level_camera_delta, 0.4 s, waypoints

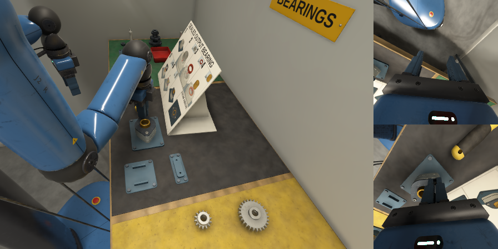R -117 476 510, 0 100 0, 28 0 96, 9. L -386 439 589, 0 100 0, -65 0 76, 60. Base. Camera 537, 6 71 70, 100 -9 0

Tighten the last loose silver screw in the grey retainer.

R500500500500602500491
